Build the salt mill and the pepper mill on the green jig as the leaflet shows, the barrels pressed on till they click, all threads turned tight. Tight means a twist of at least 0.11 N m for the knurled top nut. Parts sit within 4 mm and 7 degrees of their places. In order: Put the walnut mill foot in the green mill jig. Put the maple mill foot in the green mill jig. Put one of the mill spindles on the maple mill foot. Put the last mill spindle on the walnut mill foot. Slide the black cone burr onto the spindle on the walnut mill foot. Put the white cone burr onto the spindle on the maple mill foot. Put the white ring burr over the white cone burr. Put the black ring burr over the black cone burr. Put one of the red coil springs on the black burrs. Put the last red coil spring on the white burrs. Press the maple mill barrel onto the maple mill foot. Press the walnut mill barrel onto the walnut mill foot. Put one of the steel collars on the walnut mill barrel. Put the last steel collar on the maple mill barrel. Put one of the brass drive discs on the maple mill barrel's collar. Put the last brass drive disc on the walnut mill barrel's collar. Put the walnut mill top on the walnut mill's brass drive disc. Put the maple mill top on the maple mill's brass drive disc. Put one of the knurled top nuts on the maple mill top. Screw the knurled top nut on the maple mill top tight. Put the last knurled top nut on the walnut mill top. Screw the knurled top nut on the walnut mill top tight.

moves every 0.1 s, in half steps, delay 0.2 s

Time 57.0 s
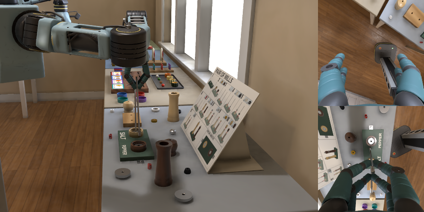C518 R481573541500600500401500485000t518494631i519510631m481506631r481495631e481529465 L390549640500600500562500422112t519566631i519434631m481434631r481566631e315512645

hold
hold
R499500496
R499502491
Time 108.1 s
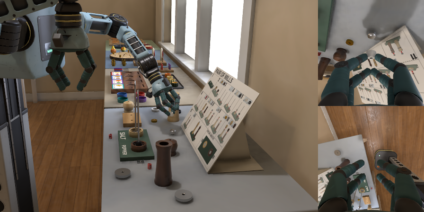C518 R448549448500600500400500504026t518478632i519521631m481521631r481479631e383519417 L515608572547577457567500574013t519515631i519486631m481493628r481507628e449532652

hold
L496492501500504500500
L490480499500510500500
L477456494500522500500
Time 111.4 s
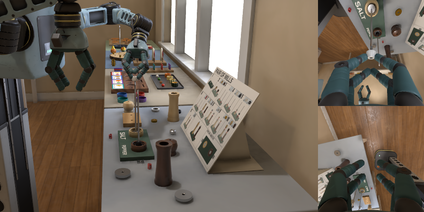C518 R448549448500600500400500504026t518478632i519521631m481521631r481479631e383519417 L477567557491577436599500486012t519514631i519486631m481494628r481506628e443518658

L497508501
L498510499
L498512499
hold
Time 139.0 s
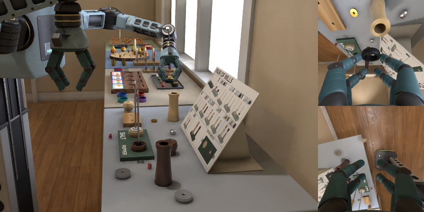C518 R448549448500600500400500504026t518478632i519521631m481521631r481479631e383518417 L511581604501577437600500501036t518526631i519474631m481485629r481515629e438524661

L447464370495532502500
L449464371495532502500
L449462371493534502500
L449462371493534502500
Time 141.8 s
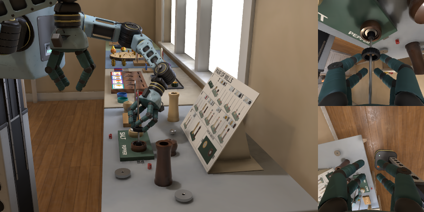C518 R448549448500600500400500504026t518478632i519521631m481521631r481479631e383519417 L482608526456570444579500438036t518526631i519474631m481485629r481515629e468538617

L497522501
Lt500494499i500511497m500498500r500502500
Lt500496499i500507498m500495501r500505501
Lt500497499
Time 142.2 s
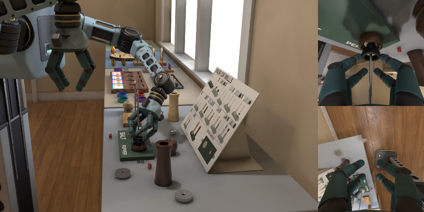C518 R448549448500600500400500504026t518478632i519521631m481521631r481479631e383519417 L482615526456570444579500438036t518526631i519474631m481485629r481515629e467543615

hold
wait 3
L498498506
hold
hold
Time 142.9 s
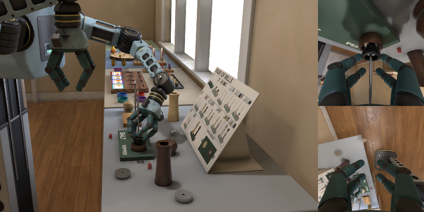C518 R448549448500600500400500504026t518478632i519521631m481521631r481479631e383519417 L482615526457571444579500438037t518527631i519474631m481480630r481519630e467544615

hold
hold
L497506501t500494499i500508498m500501500r500499500
L496510501i500509498m500502500r500498500
L496514501
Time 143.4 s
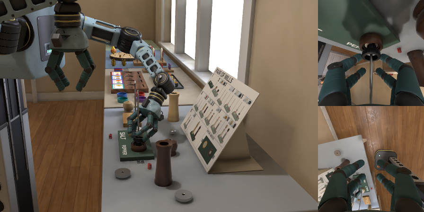C518 R448549448500600500400500504026t518478632i519521631m481521631r481479631e383519417 L482615526457571444579500438037t518527631i519474631m481480630r481519630e467543615

L497512503
L499508504
L501504504
L501502504503500499500
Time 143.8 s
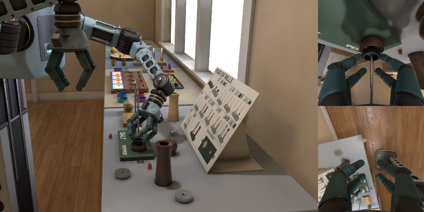C518 R448549448500600500400500504026t518478632i519521631m481521631r481479631e383519417 L481617526456571444579500438036t518526631i519474631m481482630r481518630e467545614

L501500504505500498500t500494499i500510498m500501500r500499500
L499500502506500494500t500492499i500512497m500503499r500497499
L496502501509500492500t500491498i500514496m500504498r500496498
Lt500490498i500515496m500505498r500495498
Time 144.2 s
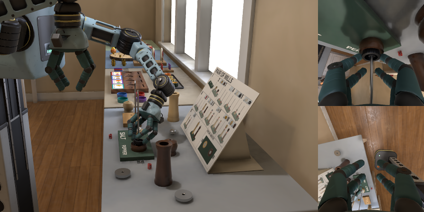C518 R448549448500600500400500504026t518478632i519521631m481521631r481479631e383519417 L482618527457572445579500438036t518526631i519474631m481483630r481517630e467545614

Lt500489497i500517495m500506498r500494498
Li500519494m500506498r500494498
hold
Lt500489497m500502499r500498499
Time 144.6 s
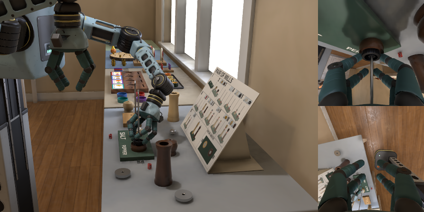C518 R448549448500600500400500504026t518478632i519521631m481521631r481479631e383519417 L482618526459575448579500438035t518526631i519474631m481488627r481512628e468543614

hold
Lt500494499i500510498
Lt500501500i500501500
Lt500502500i500498500m500497501r500503501
Lt500504500i500496500m500495501r500505501
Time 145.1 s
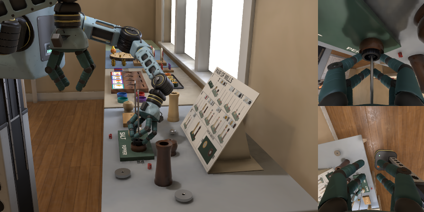C518 R448549448500600500400500504026t518478632i519521631m481521631r481479631e383519417 L482618526459575448579500438036t518526631i519474631m481491626r481509626e468543614

Lt500508500i500492500m500484503r500517503
Lm500482503r500518503
Lt500502500i500497500m500484503r500516503
Lm500490502r500510502
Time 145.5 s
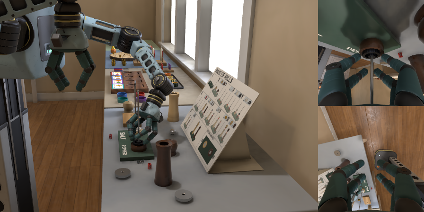C518 R448549448500600500400500504026t518478632i519521631m481521631r481479631e383519417 L482618526459575448579500438047t518532631i519468631m481482628r481518628e468543614

L499496502i500501500m500494501r500506501
L501490504r500504501
L507482511
L516472522
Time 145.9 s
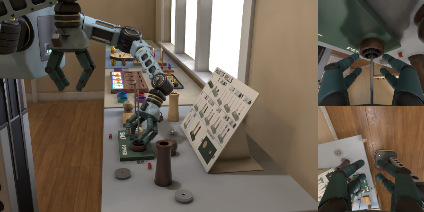C518 R448549448500600500400500504026t518478632i519521631m481521631r481479631e383519417 L482618526459575448579500438050t518533631i519467631m481470631r481530631e468543614

L526470536m500499500
L534470548
L536476550
L531482545
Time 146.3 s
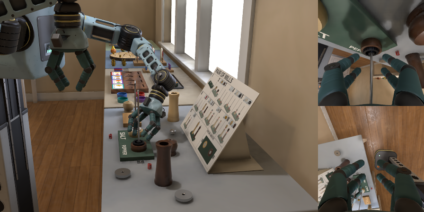C518 R448549448500600500400500504026t518478632i519521631m481521631r481479631e383519417 L485614530459575448579500438049t518532631i519467631m481468631r481532631e468541616

L521488531
hold
L504496508
hold
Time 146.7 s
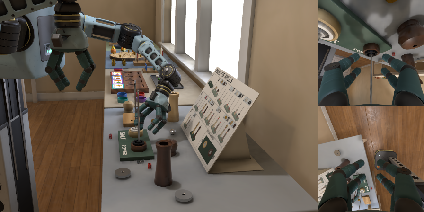C518 R448549448500600500400500504026t518478632i519521631m481521631r481479631e383519417 L490612537459575448579500438049t518532631i519467631m481468631r481532631e467539619

hold
hold
R502506507502502501500t500502499i500498500m500499500r500501500
R508516513504506499500i500499500
R521536526511516499500t500501500
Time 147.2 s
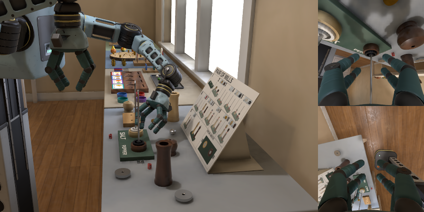C518 R448549448500600500400500504026t518478632i519521631m481521631r481479631e383519417 L490611537459575448579500438049t518532631i519467631m481468631r481532631e467539620

R534558541516524497500
R547578554523532495500
R554592563525536494500
R559598567528540493500
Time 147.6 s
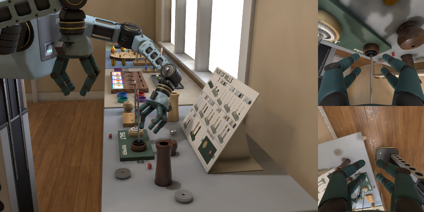C518 R451554451500600505401500511024t518480631i519520631m481520631r481480631e385519417 L490611537459575448579500438049t518532631i519467631m481468631r481532631e467539620

R561600569529542491500
R561602569528542486500
R561602569529542484500
R562598572527542484500
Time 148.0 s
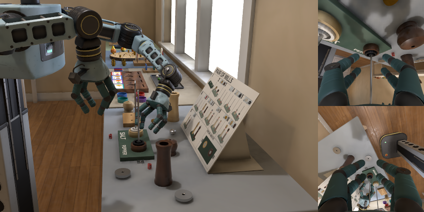C518 R461570462505598519405499532024t518480631i519520631m481520631r481480631e390523416 L490611537459575448579500438049t518532631i519467631m481468631r481532631e467539620

R563594575527542484500
R568588580525542481500
R570584585524542479500e556556515
R573580589523542476500e561560521
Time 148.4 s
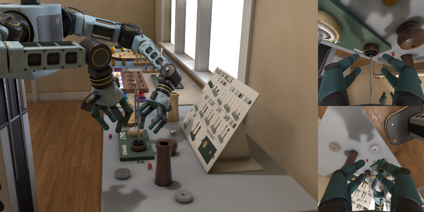C518 R472586473518594530415499553024t518480631i519520631m481520631r481480631e397529417 L490611537459575448579500438049t518532631i519467631m481468631r481532631e467539620

R573576589521542476500
R571576588521540476500
R567576582519538477500
R554572569515532480500
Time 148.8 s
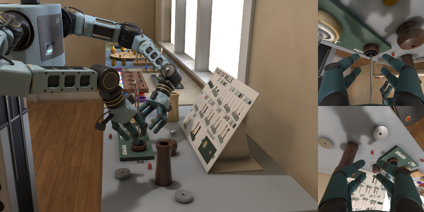C518 R484600487536586535430500571024t518480631i519520631m481520631r481480631e406539420 L490611537459575448579500438049t518532631i519467631m481468631r481532631e467539620

R539566552510524484500
R522550533506516489500
R511534517
R504518508
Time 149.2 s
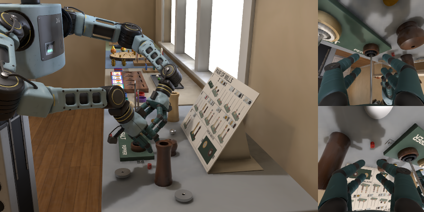C518 R494612498551579535444500583024t518480631i519520631m481520631r481480631e413551426 L490611537459575448579500438049t518532631i519467631m481468631r481532631e467539620

hold
hold
hold
hold
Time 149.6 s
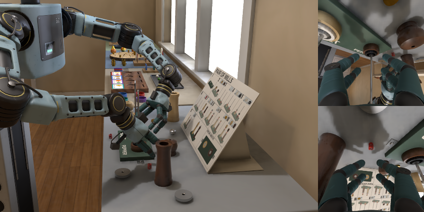C518 R496616500554577534447500585024t518480631i519520631m481520631r481480631e414555428 L490611537459575448579500438049t518532631i519467631m481468631r481532631e467539620

R497504501
R497512501
R497526501
R498536499
R498544499
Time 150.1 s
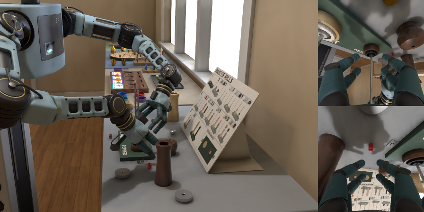C518 R496617500554577534447500585024t518480631i519520631m481520631r481480631e414555429 L490611537459575448579500438049t518532631i519467631m481468631r481532631e467539620

R497544501e505514510
R497538503
R497528501
hold
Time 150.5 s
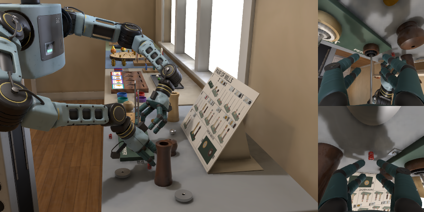C518 R496625500554577534447500585024t518480631i519520631m481520631r481480631e415558431 L490611537459575448579500438049t518532631i519467631m481468631r481532631e467539620

R498508499
hold
hold
hold
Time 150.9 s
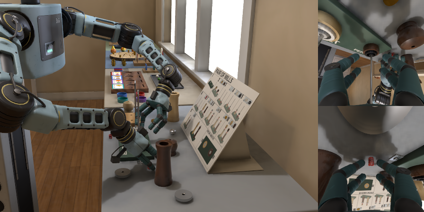C518 R496627500554577534447500585024t518480631i519520631m481520631r481480631e415559431 L490611537459575448579500438049t518532631i519467631m481468631r481532631e467539620

Rt500506500i500495500m500496500r500505500
hold
Rt500506500i500495500m500496500r500505500
Rt500506500i500495500m500496500r500505500
Ri500495500m500496500r500505500
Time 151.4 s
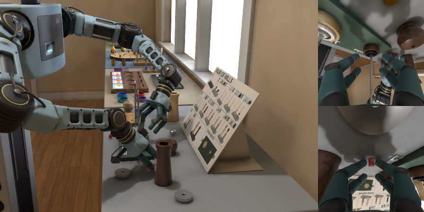C518 R496627500554577534447500585015t518485631i519516631m481517631r481484631e415559431 L490611537459575448579500438049t518532631i519467631m481468631r481532631e467539620

Rt500501500i500499500m500496500
Rt500502499i500498499m500498500r500501500
Rt500505497i500493497m500496498r500504498
Rt500509496i500488495m500492496r500509496
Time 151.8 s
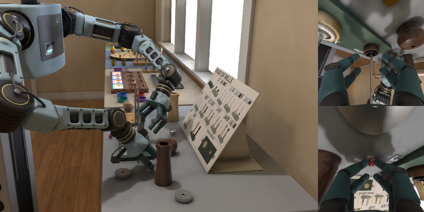C518 R496627500554577534447500585011t518487632i519515632m481512631r481489631e415559431 L490611537459575448579500438049t518532631i519467631m481468631r481532631e467539620

Rt500508497
Rt500506498m500495498r500505498
hold
hold
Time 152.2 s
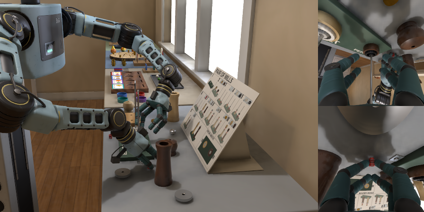C518 R496627500554577534447500585008t518490630i519514631m481508628r481494629e415559431 L490611537459575448579500438049t518532631i519467631m481468631r481532631e467539620

R497494501 L500492506501500498500
R497488501 L504482514503500497500
R497474503500498500500 L515460530506500494500
R496458507500494500500 L524438546511500491500
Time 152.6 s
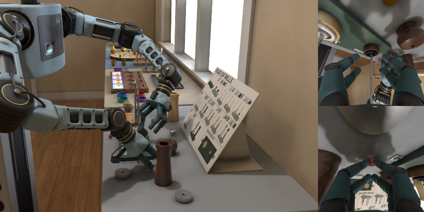C518 R496627500554577534447500585008t518490631i519514631m481508628r481494629e415559431 L490611537459575448579500438049t518532631i519467631m481468631r481532631e467539620

R494434513500488500500 L532418560515500488500
R491414520500482500500 L537404570517500487500e497424535
R489394526501474498500e508472490 L537398576520500486500e491422537
R487382532500468500500e515448480 L532396579520500484500
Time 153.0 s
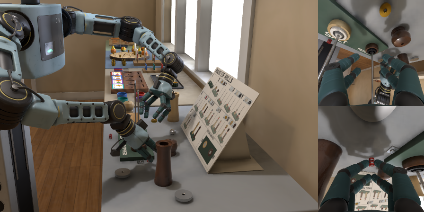C518 R496620501553577536444500583008t518490631i519514631m481508628r481494629e415557430 L494601545464580453579500438049t518532631i519467631m481468631r481532631e467532624

R484376535500464500500e520444484 L519398585520500484500
R485374537500464500500e524444487 L505400590520500484500
R483374537502464501500 L492404597522502486500
R483372538502464501500 L483406600522502486500
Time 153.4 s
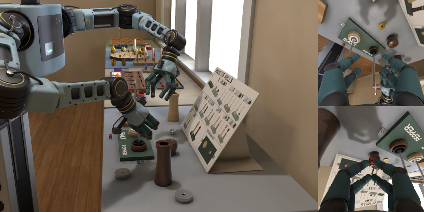C518 R494601506547577544431501572008t518490631i519514631m481508628r481494629e416549426 L500585558472588462579499439049t518532631i519467631m481468631r481532631e464520632

R482374540500462500500 L478408602522500486500
R482378547500462500500 L476408602520500484500
R478388558500462500500 L476408602520500486500
R472400569502464501500 L474410601522502486500
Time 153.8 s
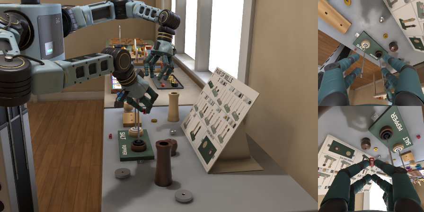C518 R491578513535577553416500555008t518490631i519514631m481507628r481494629e421541426 L497568576481595474579499439049t518532631i519467631m481468631r481532631e454509645

R470420576502466501500 L469416602522502486500
R470440574500470500500 L460424598522502486500
R475470559500476500500 L442440594522500484500
R481494542501484498500 L425460588522500484500
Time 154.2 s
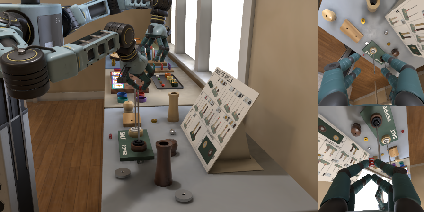C518 R487565523525577559408500540008t518490631i519514631m481507628r481494629e428539429 L494556591488598483579499439049t518532631i519467631m481468631r481532631e446506652

R488510523 L413478580522500486500
R493514508 L413490569518500489500
L427496551515500493500
Ri500488495 L450498534510500495500
